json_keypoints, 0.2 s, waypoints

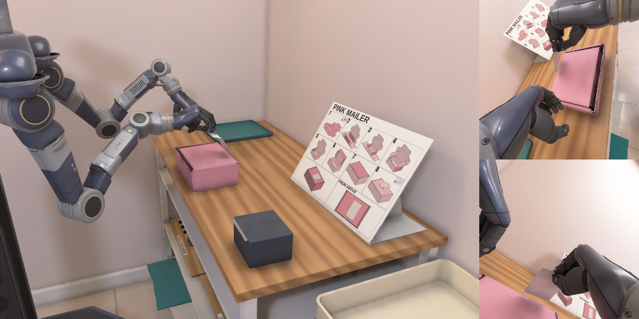R 582 43 1032, 78 1 -62, 62 0 78, 0, tips 15 41 123, 21 49 125, 2 51 124, -11 42 119, -27 49 109. L 533 212 986, -6 5 -100, -71 70 8, 31, tips 15 -24 124, 21 -69 125, 4 -70 125, -12 -70 122, -28 -73 109. Base. Camera 241 -1146 1419, 33 87 -38, 94 -35 0
{"right": {"points": [487.8, 41.2, 1106.7, 575.7, 42.5, 1024.4, 588.1, 42.6, 1040.1], "thumb": [14.9, 40.9, 123.2], "index": [21.3, 48.9, 125.2], "middle": [2.0, 51.4, 123.8], "ring": [-11.4, 41.7, 118.7], "little": [-27.2, 48.7, 109.4]}, "left": {"points": [539.3, 206.0, 1105.6, 514.3, 230.1, 987.9, 550.9, 194.5, 984.0], "thumb": [15.0, -23.6, 124.5], "index": [20.7, -69.5, 125.3], "middle": [3.7, -70.0, 125.2], "ring": [-12.0, -70.1, 121.9], "little": [-27.8, -72.6, 109.2]}, "base": [0.0, 0.0, 0.000]}

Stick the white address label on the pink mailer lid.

{"right": {"points": [487.2, 40.8, 1107.0, 575.1, 42.1, 1024.8, 587.5, 42.1, 1040.4], "thumb": [21.0, 75.5, 103.7], "index": [17.3, 22.9, 110.2], "middle": [5.0, 37.4, 114.8], "ring": [-11.3, 41.5, 118.6], "little": [-27.1, 48.7, 109.4]}, "left": {"points": [539.3, 206.0, 1105.5, 514.3, 230.3, 987.9, 551.0, 194.5, 983.9], "thumb": [15.1, -23.4, 124.5], "index": [21.5, -69.9, 125.4], "middle": [3.7, -69.9, 125.5], "ring": [-12.1, -70.1, 121.9], "little": [-27.7, -72.4, 109.2]}}
